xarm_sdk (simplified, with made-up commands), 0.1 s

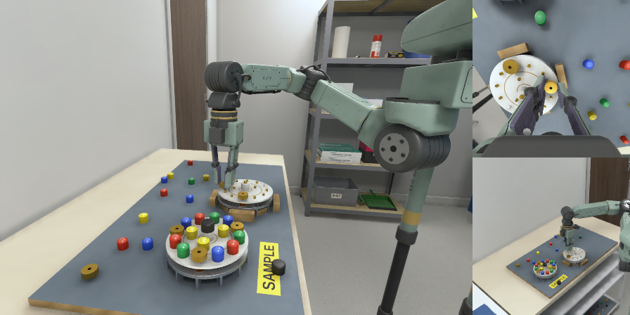R 652 12 83, 0 0 -100, 96 -26 0, 22. Base. Camera 542 596 315, 13 -95 -28, -99 -14 2
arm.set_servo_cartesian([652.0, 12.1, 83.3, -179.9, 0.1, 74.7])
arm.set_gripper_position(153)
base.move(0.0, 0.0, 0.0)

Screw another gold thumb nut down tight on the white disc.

arm.set_servo_cartesian([651.8, 12.3, 83.3, -179.9, 0.1, 74.7])
arm.set_gripper_position(233)
base.move(0.0, 0.1, 0.0)
